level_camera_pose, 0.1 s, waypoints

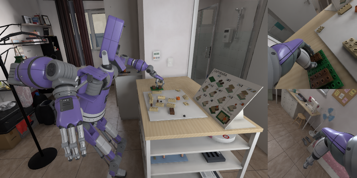R -184 288 318, 0 100 0, 38 0 -93, 96, tips 15 -12 123, 21 106 124, 4 106 125, -13 107 122. L 250 526 1330, 1 100 0, -100 1 -1, 25, tips 15 -25 124, 23 -65 125, 6 -65 124, -10 -43 56. Base. Camera 553, -2 38 93, 100 6 0
R454572330500600500538500407096t500500500i500500500m500500500r500500500 L562632583501600500400501499025t500500500i500500500m500500500r500500500 B500500500

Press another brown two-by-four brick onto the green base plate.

L562632583500600500400500499012t499500500i500501500m500501500
